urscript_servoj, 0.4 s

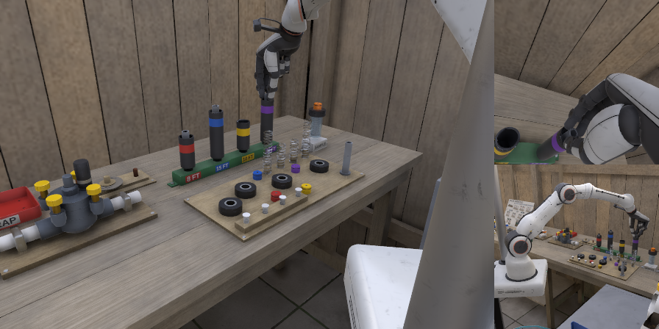R joints -24 44 63 -5 40 -17, 800 360 976, 4 3 -100, 89 46 5, 9, tips 20 49 176, 34 79 178, 8 79 178, -15 61 80, -31 60 72. Torso joints 489. Base. Camera -270 280 1218, 90 12 -41, 13 -99 1
servoj([-0.4104, 0.7592, 1.0928, -0.0862, 0.6957, -0.3041])
rq_move(238)
set_thumb([0.020, 0.049, 0.176])
set_index([0.034, 0.079, 0.178])
set_middle([0.008, 0.079, 0.178])
set_ring([-0.015, 0.061, 0.080])
set_little([-0.031, 0.060, 0.072])
set_torso([0.489])
set_base([0.000, 0.000, 0.0000])

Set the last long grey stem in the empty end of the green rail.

servoj([-0.4093, 0.7574, 1.0944, -0.0847, 0.6967, -0.3063])
rq_move(226)
set_thumb([0.020, 0.046, 0.176])
set_index([0.034, 0.083, 0.178])
set_middle([0.008, 0.083, 0.178])
set_ring([-0.014, 0.060, 0.079])
set_little([-0.030, 0.059, 0.072])
set_base([0.000, 0.000, -0.0001])
